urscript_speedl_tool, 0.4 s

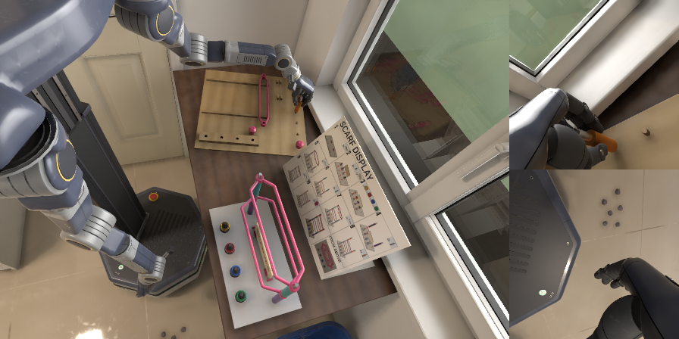R -311 1192 221, -76 58 29, 40 78 -48, 96, tips 15 -12 123, 21 106 124, 4 106 125, -13 107 122, -28 104 102. L 286 844 844, 0 100 0, -100 0 -10, 12, tips 15 -33 124, 21 -61 125, 4 -61 125, -13 -55 122, -28 -56 109. Base. Camera 1656, 10 85 52, 99 -12 0

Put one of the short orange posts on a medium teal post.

speedl(in_tool([0.000, 0.000, 0.000, 0.00, 0.00, 0.00]), a=5) # right
rq_move(0) # right
set_thumb([0.000, 0.000, 0.000]) # right
set_index([0.000, 0.000, 0.000]) # right
set_middle([0.000, 0.000, 0.000]) # right
set_ring([0.000, 0.000, 0.000]) # right
set_little([0.000, 0.000, 0.000]) # right
speedl(in_tool([0.084, 0.021, -0.094, -0.01, 0.01, 0.16]), a=5) # left
rq_move(255) # left
set_thumb([0.000, 0.000, 0.000]) # left
set_index([0.000, 0.000, 0.000]) # left
set_middle([0.000, 0.000, 0.000]) # left
set_ring([0.000, 0.000, 0.000]) # left
set_little([0.000, 0.000, 0.000]) # left
set_base([0.000, 0.000, 0.000])
